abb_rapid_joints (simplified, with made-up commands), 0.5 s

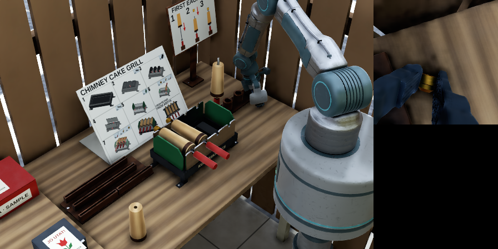R joints 47 70 88 -38 31 -45, 354 -463 17, -27 -17 -95, -54 84 0, 20. Torso joints 318. Base. Camera -3 1202 1325, 29 -70 -65, -92 -38 0
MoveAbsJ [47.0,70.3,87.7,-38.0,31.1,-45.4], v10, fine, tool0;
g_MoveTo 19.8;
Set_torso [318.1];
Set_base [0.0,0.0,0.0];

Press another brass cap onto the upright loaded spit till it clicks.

MoveAbsJ [47.1,64.4,93.5,-37.6,28.1,-43.6], v80, fine, tool0;
g_MoveTo 0.0;
